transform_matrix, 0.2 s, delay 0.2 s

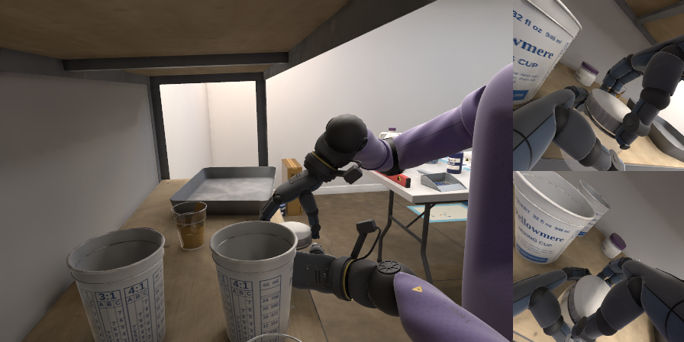R 422 -312 85, 0 -2 -100, 100 -9 1, 70, tips 22 -2 106, 26 84 107, 7 84 107. L 421 -314 42, 9 -97 -24, -100 -9 0, 79, tips 18 7 105, 26 -88 106, 7 -88 106. Camera 509 213 339, -5 -97 -25, -100 6 -4
right matrix: 0.085 0.996 0.005 0.422 0.996 -0.085 -0.017 -0.312 -0.016 0.006 -1.000 0.085; gripper: 0.070; thumb: 0.022 -0.002 0.106; index: 0.026 0.084 0.107; middle: 0.007 0.084 0.107
left matrix: 0.019 -0.996 0.089 0.421 -0.243 -0.091 -0.966 -0.314 0.970 -0.003 -0.244 0.042; gripper: 0.079; thumb: 0.018 0.007 0.105; index: 0.026 -0.088 0.106; middle: 0.007 -0.088 0.106

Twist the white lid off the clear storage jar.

right matrix: -0.606 0.795 0.001 0.421 0.795 0.606 -0.007 -0.311 -0.007 -0.003 -1.000 0.085; gripper: 0.055; thumb: 0.014 0.021 0.107; index: 0.027 0.066 0.107; middle: 0.008 0.076 0.107
left matrix: 0.016 -0.997 0.069 0.420 -0.243 -0.071 -0.967 -0.315 0.970 -0.001 -0.244 0.041; gripper: 0.066; thumb: 0.016 -0.025 0.108; index: 0.026 -0.060 0.105; middle: 0.007 -0.072 0.107
